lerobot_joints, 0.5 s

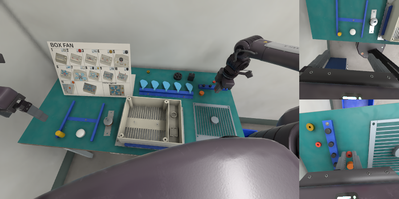R joints 97 79 -121 82 -66 5 28, 416 -534 58, 1 0 -100, -91 41 -1, 17. L joints 150 58 -136 121 -82 28 -62, 400 285 299, 0 0 -100, -42 -91 0, 110. Torso joints 755. Base. Camera 121 -24 652, 51 -17 -85, -32 -95 0
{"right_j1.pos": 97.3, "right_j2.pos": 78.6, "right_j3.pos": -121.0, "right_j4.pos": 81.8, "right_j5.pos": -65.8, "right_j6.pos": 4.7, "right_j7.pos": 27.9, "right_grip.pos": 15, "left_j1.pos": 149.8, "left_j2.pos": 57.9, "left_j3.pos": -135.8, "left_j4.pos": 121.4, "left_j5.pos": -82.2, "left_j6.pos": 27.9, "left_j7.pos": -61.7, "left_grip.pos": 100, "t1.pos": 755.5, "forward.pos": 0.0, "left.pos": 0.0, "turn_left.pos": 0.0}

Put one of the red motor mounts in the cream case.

{"right_j1.pos": 104.4, "right_j2.pos": 81.7, "right_j3.pos": -112.5, "right_j4.pos": 98.7, "right_j5.pos": -81.1, "right_j6.pos": 0.8, "right_j7.pos": 40.6, "right_grip.pos": 6, "left_j1.pos": 149.8, "left_j2.pos": 57.8, "left_j3.pos": -135.8, "left_j4.pos": 121.3, "left_j5.pos": -82.1, "left_j6.pos": 27.9, "left_j7.pos": -61.7, "left_grip.pos": 100, "t1.pos": 755.4, "forward.pos": -0.1, "left.pos": 0.0, "turn_left.pos": 0.0}
